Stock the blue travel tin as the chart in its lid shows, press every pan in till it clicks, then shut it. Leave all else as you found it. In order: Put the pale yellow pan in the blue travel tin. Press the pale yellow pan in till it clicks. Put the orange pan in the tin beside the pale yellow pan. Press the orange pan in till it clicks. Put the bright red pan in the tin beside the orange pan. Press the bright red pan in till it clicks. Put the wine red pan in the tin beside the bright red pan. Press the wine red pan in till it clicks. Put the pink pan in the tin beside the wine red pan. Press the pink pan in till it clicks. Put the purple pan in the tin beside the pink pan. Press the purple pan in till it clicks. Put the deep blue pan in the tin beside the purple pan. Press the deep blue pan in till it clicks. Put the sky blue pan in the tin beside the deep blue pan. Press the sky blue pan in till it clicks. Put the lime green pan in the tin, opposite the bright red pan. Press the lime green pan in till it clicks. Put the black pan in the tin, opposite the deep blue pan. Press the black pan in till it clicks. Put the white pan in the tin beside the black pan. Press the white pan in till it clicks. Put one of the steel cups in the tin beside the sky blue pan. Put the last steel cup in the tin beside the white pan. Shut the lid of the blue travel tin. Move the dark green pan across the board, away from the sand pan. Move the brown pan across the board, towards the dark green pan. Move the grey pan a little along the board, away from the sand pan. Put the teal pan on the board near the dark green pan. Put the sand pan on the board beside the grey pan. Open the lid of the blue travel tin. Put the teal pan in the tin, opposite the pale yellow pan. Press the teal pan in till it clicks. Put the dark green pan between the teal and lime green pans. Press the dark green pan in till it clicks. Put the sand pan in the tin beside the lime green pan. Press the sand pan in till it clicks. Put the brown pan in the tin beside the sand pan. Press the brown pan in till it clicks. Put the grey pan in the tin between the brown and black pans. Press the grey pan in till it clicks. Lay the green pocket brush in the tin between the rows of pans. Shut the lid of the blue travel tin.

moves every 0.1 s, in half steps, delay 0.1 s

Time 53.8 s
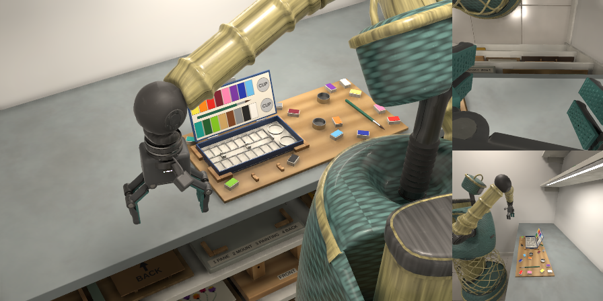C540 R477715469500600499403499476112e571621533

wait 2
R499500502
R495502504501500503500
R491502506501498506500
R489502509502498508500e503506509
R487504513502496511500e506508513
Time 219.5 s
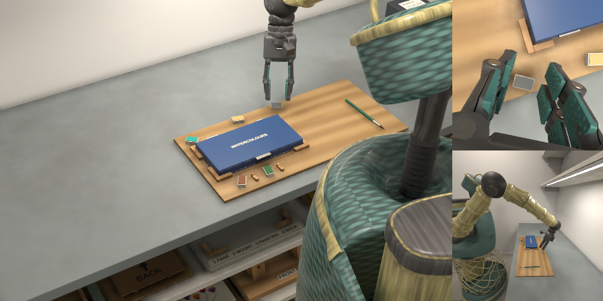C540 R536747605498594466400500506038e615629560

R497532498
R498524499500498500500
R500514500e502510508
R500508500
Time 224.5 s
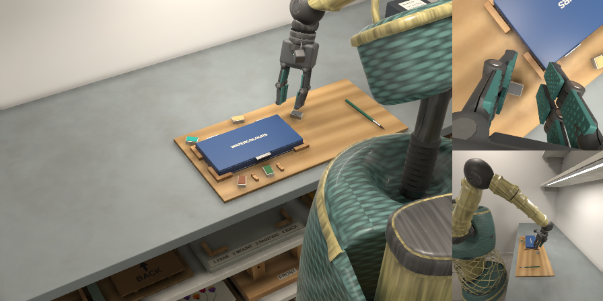C540 R539742593484592465409500540036e623620553

R397496463483488508500
R397500463480488508500
R398502462478488507500
R399502464478486507500
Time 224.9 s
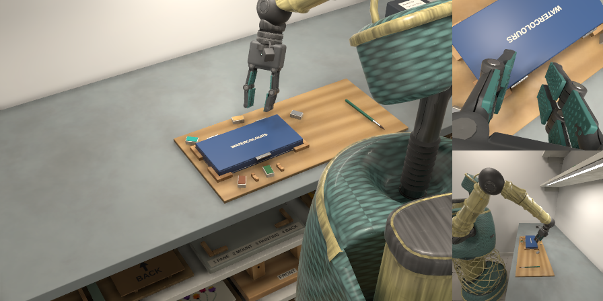C540 R518741586484586452405501532039e610629559

R399500464480486508500e440560532
R400500463481488507500e438560529
R402504464482490505500
R405508466483492503500
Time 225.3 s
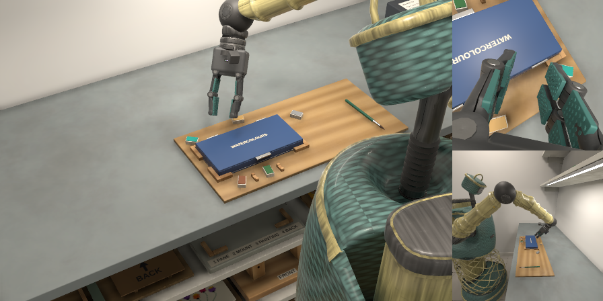C540 R493741577487577437402501521039e595641565

R427516473488494504500
R450522481492496504500
R477516492496498502500
hold
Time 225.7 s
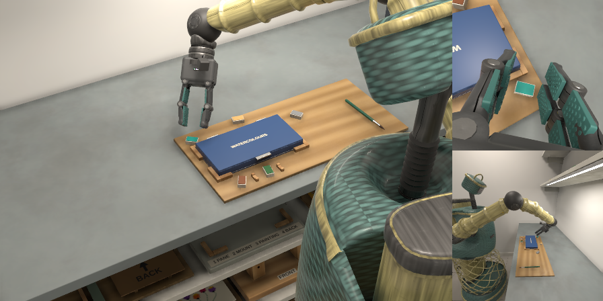C540 R482745573488572432401500517039e585650566

hold
R501498498
R500500500500500500495
R500508500
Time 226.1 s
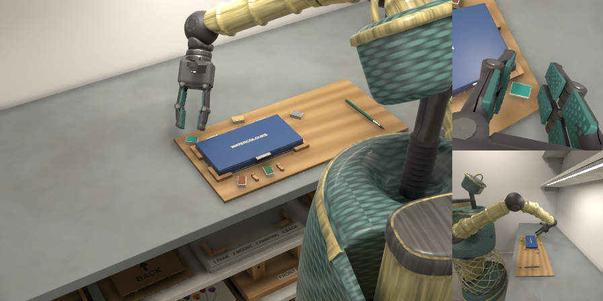C540 R482745573488572431402500517039e585650566

R502516501
R501522498
R500522500
R500520500
